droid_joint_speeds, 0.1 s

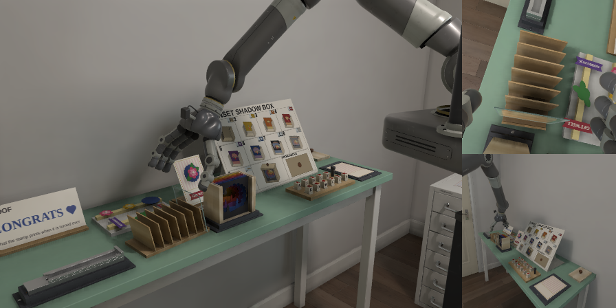R joints -37 47 21 94 19 28 -11, 381 609 173, -13 51 -85, 87 47 15, 134, tips 0 -80 176, 30 77 178, 0 77 178, -30 78 178. Torso joints 830. Camera -643 906 538, 88 -38 -29, -39 -92 -1

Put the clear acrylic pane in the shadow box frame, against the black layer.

[0.04, 0.12, 0.03, -0.10, -0.07, 0.10, -0.13, 0.12, 0.000, 0.000, 0.000, 0.000, 0.000, 0.000, 0.000, 0.000, 0.000, 0.000, 0.000, 0.000, 0.001]
